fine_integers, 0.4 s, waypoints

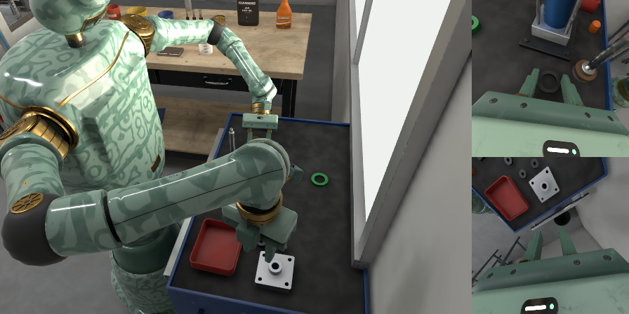R 518 -324 242, 0 0 -100, 95 -32 0, 32. L 431 141 19, 7 -79 -61, -100 -9 1, 44. Base. Camera 575 -636 795, -19 68 -71, 97 22 -5
51798,-32448,24238,25468,18368,-19,3242,43137,14099,1916,17653,-16039,8550,4438,0,0,0

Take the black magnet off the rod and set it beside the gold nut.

51808,-32445,24230,25469,18368,-20,3242,43138,14083,1903,17656,-16042,8541,7038,-1,9,2
